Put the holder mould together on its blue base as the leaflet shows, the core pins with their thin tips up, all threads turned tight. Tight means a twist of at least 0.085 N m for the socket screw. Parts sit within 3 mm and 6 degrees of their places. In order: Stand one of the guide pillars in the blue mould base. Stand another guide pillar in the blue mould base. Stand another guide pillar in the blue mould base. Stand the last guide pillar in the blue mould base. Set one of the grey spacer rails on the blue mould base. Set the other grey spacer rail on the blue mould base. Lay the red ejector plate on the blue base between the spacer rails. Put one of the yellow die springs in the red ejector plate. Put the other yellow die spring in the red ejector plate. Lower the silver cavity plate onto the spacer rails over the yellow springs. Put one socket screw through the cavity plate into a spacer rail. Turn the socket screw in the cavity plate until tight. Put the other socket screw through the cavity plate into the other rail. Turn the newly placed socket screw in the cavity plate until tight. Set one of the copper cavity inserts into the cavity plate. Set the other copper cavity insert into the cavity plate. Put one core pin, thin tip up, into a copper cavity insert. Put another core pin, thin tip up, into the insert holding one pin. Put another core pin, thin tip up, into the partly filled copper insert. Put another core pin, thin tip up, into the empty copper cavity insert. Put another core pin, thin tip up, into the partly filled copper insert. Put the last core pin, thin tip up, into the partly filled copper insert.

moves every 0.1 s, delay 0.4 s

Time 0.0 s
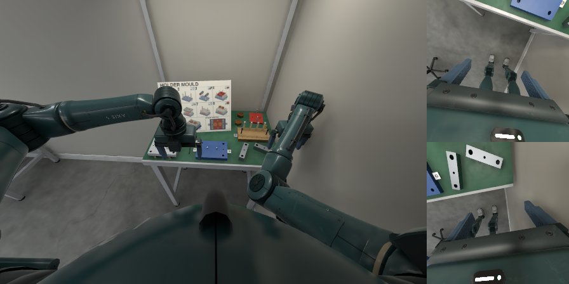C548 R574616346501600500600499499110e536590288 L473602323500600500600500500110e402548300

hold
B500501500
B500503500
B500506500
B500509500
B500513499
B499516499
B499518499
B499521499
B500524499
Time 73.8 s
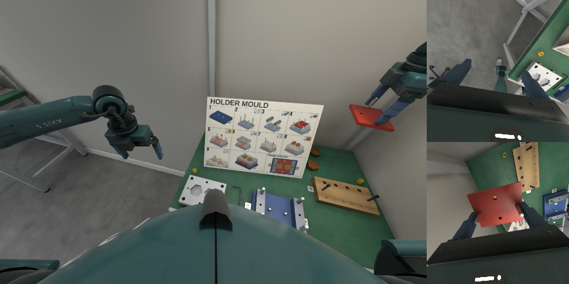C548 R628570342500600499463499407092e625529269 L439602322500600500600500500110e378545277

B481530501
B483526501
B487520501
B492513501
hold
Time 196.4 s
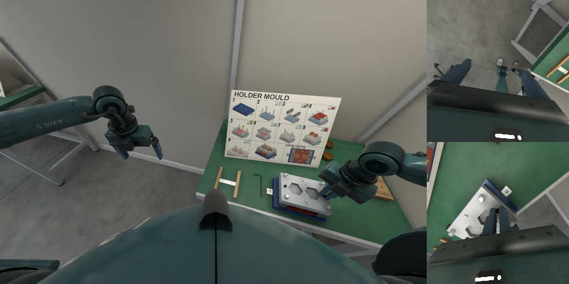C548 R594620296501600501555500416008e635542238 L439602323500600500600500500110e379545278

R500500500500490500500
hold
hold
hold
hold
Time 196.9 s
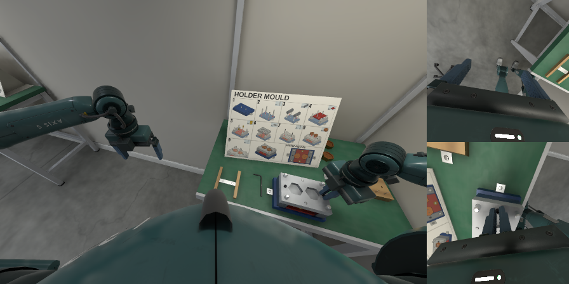C548 R594620296501600501510501401008e635541238 L439602322500600500600500500110e379545278

R500500500500511500500
R500500500499522500500
R500500500499524500500
R500500500500520500500
R500500500500511500500
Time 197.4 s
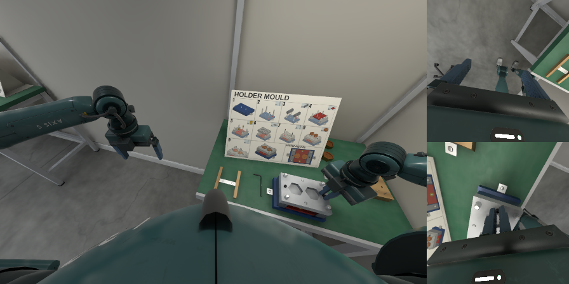C548 R594620296500600501522501402008e635541238 L439602323500600500600500500110e379545278

R500500500500504500500
hold
hold
R500500500500508500500
R500500500500515500500
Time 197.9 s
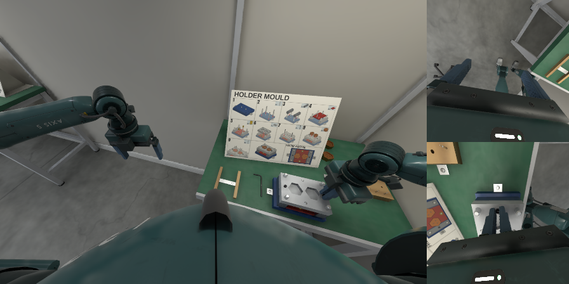C548 R594620296500600500494500400009e635542238 L439602323500600500600500500110e379545278

R500500500500519500500
R500500500501519500500
R500500500501519500500
R500500500500517500500
R500500500500511500500
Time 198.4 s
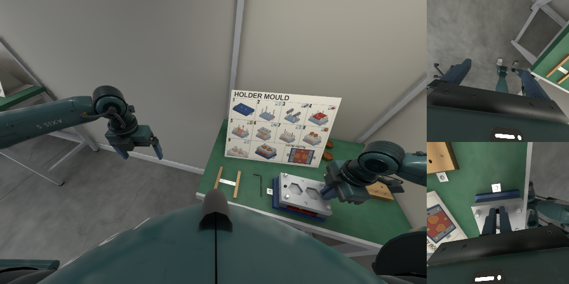C548 R594620296500600500476500403009e635542238 L439602322500600500600500500110e379545278

hold
hold
R500500500500500500510
R500500500500500500507
hold
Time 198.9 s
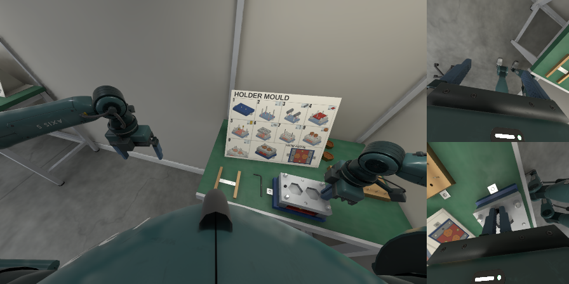C548 R594620296501600501454501411009e635541238 L439602323500600500600500500110e379545278

hold
R500500500500496500500
R500500500500478500500
R500500500500458500500
R500500500500448500500
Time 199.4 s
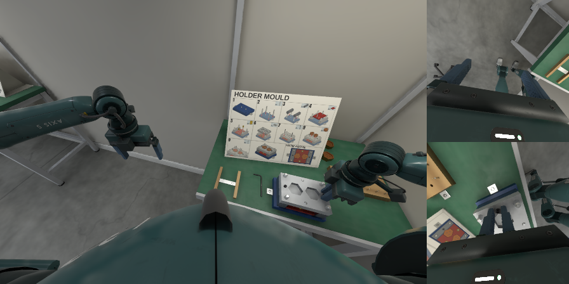C548 R594620296501600501454501411016e635541238 L439602323500600500600500500110e379545278

R500500500500450499484
R500500500500468499500
hold
R500499500500498500500
hold
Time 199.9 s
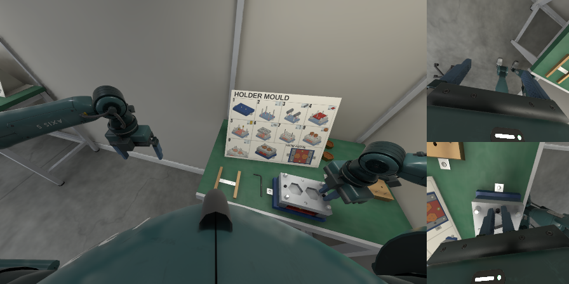C548 R594620296501600501522501402015e635541238 L439602323500600500600500500110e379545278

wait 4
R500498500
hold
hold
R500498500500508500500
R500498500499516500500
R500498500500522500500
R500498500500524500500
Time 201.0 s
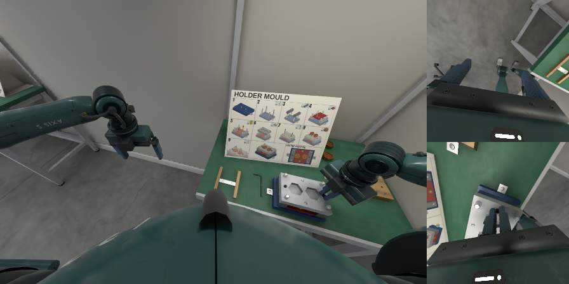C548 R594620296501600501532501405008e635541238 L439602322500600500600500500110e379545278

R500500500500496500500
hold
hold
hold
hold
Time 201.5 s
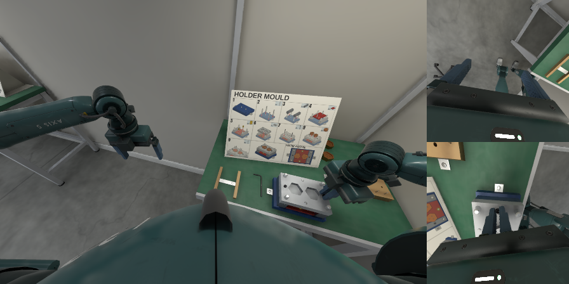C548 R594620296501600500510500400008e635542238 L439602322500600500600500500110e379545278

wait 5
R500500500500508500500
R500500500500515500500
R500500500500519500500
R500500500500493500500
R500500500500485500500
hold
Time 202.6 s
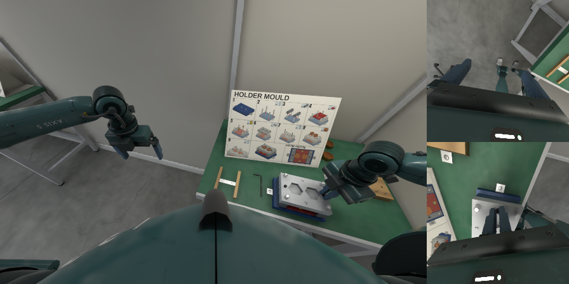C548 R594620296501600500509500400008e635542238 L439602322500600500600500500110e379545278

hold
hold
R500500500500500500510
hold
hold
hold
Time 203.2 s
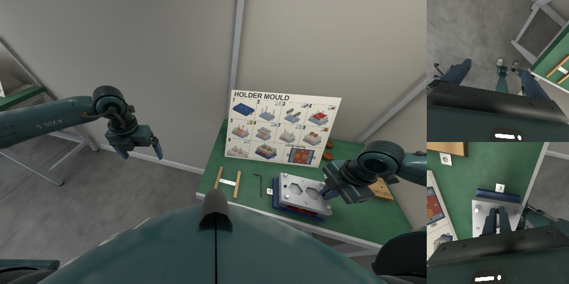C548 R594620296501600500512500401008e635542238 L439602323500600500600500500110e379545278

R503494502500498500500
R507484504500494499500
R515481509501486499506
R524489515501476498500
R530496519501470497510
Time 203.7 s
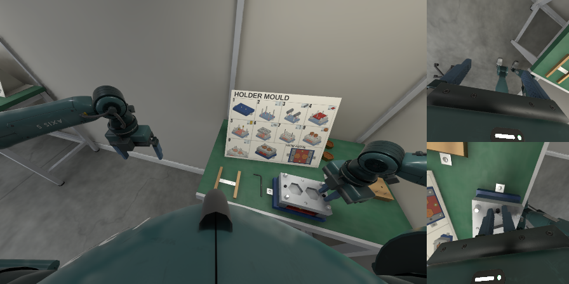C548 R594619296501600500513500401018e635541238 L439602322500600500600500500110e379545278

R531498521501469497500
R531499521502469498505
R530500521502468498500
R528501523502468497504
R525503525503468497500
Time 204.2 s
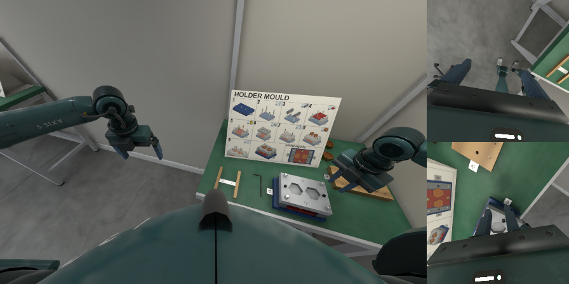C548 R607614304504600503553500415028e635538237 L439602322500600500600500499110e379545278

R523505526503469498504
R520507526503469499500
R518509528503468499505
R516511530503468499500
R513512531503468499504
